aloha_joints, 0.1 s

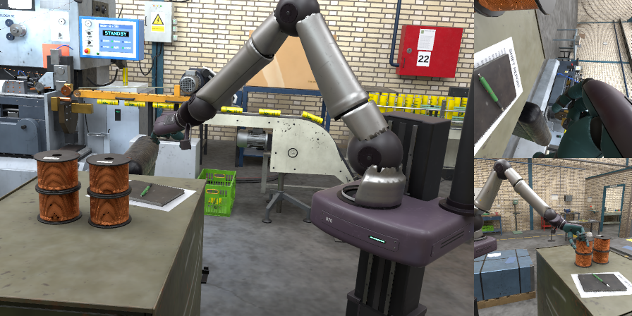R joints 70 36 -4 97 50 -18 -95, 171 -629 1239, -52 -53 -67, 67 -74 7, 40, tips 15 9 124, 15 84 125, 6 43 74, -10 40 66, -21 39 59. Torso joints 922. Camera 932 505 1564, -65 -71 -26, -74 67 6
[1.221, 0.627, -0.073, 1.700, 0.867, -0.319, -1.666, 0.41, 0.015, 0.009, 0.124, 0.015, 0.084, 0.125, 0.006, 0.043, 0.074, -0.010, 0.040, 0.066, -0.021, 0.039, 0.059, 0.922]

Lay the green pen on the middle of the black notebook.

[1.213, 0.618, -0.082, 1.705, 0.882, -0.313, -1.678, 0.42, 0.015, 0.009, 0.124, 0.015, 0.084, 0.125, 0.006, 0.044, 0.074, -0.010, 0.041, 0.065, -0.021, 0.039, 0.059, 0.922]
